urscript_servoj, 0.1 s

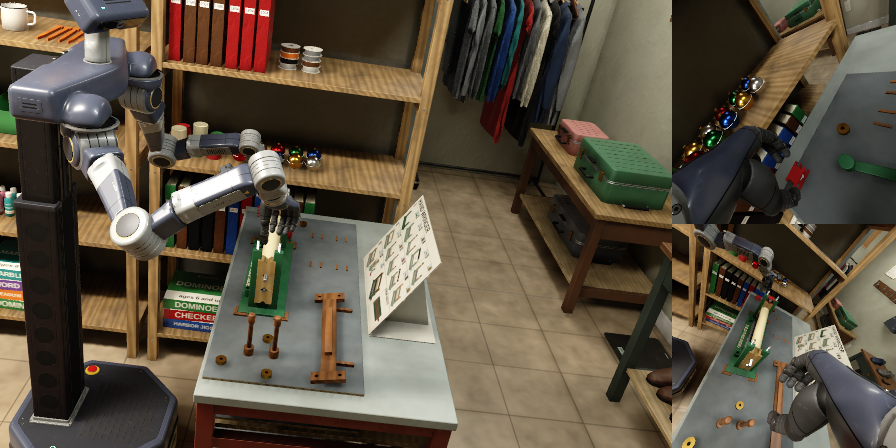R joints 50 76 -49 69 93 -103 -53, 522 -286 358, -2 0 -100, 30 95 0, 42, tips 15 18 124, 21 75 125, 3 76 125, -12 76 122, -27 78 109. L joints 74 37 -74 95 2 -88 64, 466 431 125, 0 1 -100, -49 -87 -1, 43, tips 15 -18 125, 24 -76 125, 6 -76 125, -10 -41 66, -21 -39 59. Torso joints 667. Base. Camera 584 -1648 1114, 6 89 -46, 99 1 14
servoj([0.8692, 1.3286, -0.8517, 1.2101, 1.6298, -1.7959, -0.9331]) # right
rq_move(142) # right
set_thumb([0.015, 0.018, 0.124]) # right
set_index([0.021, 0.075, 0.125]) # right
set_middle([0.003, 0.076, 0.125]) # right
set_ring([-0.012, 0.076, 0.122]) # right
set_little([-0.027, 0.078, 0.109]) # right
servoj([1.2846, 0.6439, -1.2912, 1.6655, 0.0400, -1.5381, 1.1170]) # left
rq_move(141) # left
set_thumb([0.015, -0.018, 0.125]) # left
set_index([0.024, -0.076, 0.125]) # left
set_middle([0.006, -0.076, 0.125]) # left
set_ring([-0.010, -0.041, 0.066]) # left
set_little([-0.021, -0.039, 0.059]) # left
set_torso([0.667])
set_base([0.000, 0.000, 0.0000])

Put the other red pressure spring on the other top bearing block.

set_thumb([0.015, 0.019, 0.124]) # right
servoj([1.2014, 0.6402, -1.2417, 1.5463, -0.0295, -1.6028, 1.3236]) # left
set_middle([0.006, -0.075, 0.125]) # left
set_base([0.000, 0.000, 0.0002])
